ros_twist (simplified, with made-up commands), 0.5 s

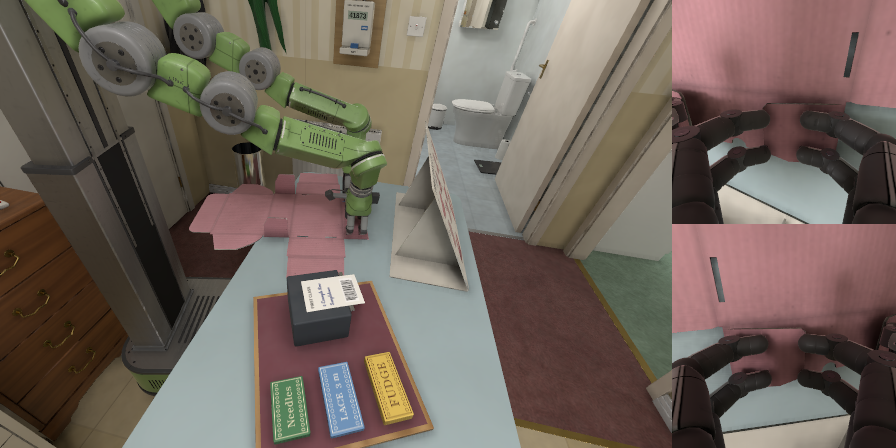R 607 -63 17, -1 28 -96, -1 96 28, 25, tips 18 -21 131, 18 20 131, -18 20 131, -18 -20 130. L 607 66 17, 0 -28 -96, 0 96 -28, 25, tips 18 21 131, 18 -20 131, -18 -20 130, -18 20 131. Base. Camera 505 -767 553, 6 79 -61, 100 -3 6

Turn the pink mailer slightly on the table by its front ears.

right_twist: {linear: {x: -0.001, y: -0.092, z: 0.102}, angular: {x: -0.30, y: -0.01, z: 0.00}}
right_gripper: {position: 0.022}
right_thumb: {thumb_x: 0.000, thumb_y: 0.000, thumb_z: 0.000}
right_index: {index_x: 0.000, index_y: -0.002, index_z: 0.000}
right_middle: {middle_x: 0.000, middle_y: -0.002, middle_z: 0.000}
right_ring: {ring_x: 0.000, ring_y: 0.003, ring_z: -0.001}
left_twist: {linear: {x: -0.002, y: 0.094, z: 0.102}, angular: {x: 0.29, y: -0.01, z: 0.00}}
left_gripper: {position: 0.014}
left_thumb: {thumb_x: 0.000, thumb_y: -0.011, thumb_z: -0.007}
left_index: {index_x: 0.000, index_y: 0.013, index_z: -0.005}
left_middle: {middle_x: 0.000, middle_y: 0.014, middle_z: -0.004}
left_ring: {ring_x: 0.000, ring_y: -0.015, ring_z: -0.007}
cmd_vel: {linear: {x: 0.000, y: 0.000}, angular: {z: 0.000}}
